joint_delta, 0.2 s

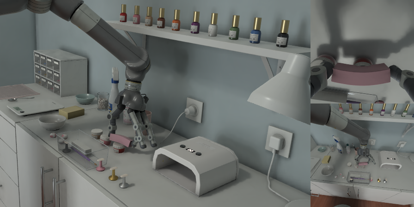R joints 47 72 -36 67 12 73 22, 289 -592 50, -17 12 -98, -56 -83 0, 89, tips 0 -59 175, 30 116 164, 0 53 178, -30 117 163. Torso joints 850. Camera -898 -767 543, 96 5 -29, 8 -100 6

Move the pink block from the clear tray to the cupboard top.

R490511498512511468518509t500496501i500509493m500507500r500508494 T498
